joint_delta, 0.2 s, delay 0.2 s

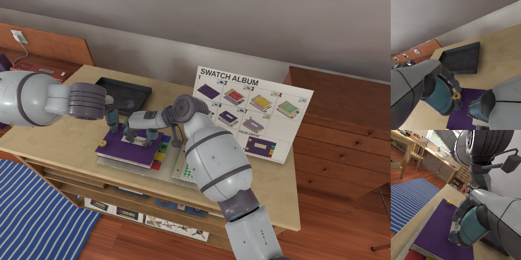R joints 87 36 -58 94 107 -68 -55, 694 3 99, -5 29 -96, -15 95 29, 26, tips 22 35 153, 30 81 155, 6 82 154. L joints 101 38 -79 113 42 -110 110, 717 130 95, 0 -1 -100, -72 -70 0, 16, tips 21 -39 153, 34 -76 155, 8 -74 154. Torso joints 406. Base. Camera 369 -301 672, 61 19 -77, 37 -92 7

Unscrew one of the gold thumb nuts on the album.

R495499499498500503495505t499495500i500500500m500500500 L558481431472561479603499t500501500i500499500m500499500 T501 B500500500
